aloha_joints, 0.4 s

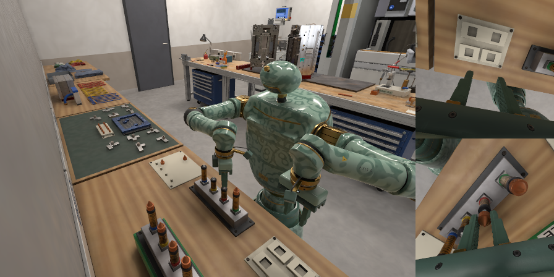R joints 104 4 -81 90 136 -123 -16, 445 49 147, 0 0 -100, 57 82 0, 21. L joints 126 69 -94 114 153 -130 94, 424 339 208, 0 -1 -100, 1 -100 1, 40. Torso joints 263. Base. Camera 865 565 700, -49 -73 -48, -82 57 -2
[2.192, 1.212, -1.643, 1.996, 2.678, -2.267, 1.640, 0.37, 1.813, 0.069, -1.409, 1.577, 2.370, -2.147, -0.275, 0.19, 0.263, 0.000, 0.000, 0.000]

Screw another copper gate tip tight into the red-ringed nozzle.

[2.192, 1.212, -1.643, 1.996, 2.678, -2.267, 1.640, 0.37, 1.798, 0.073, -1.413, 1.586, 2.352, -2.140, -0.276, 0.00, 0.263, 0.000, 0.000, 0.000]
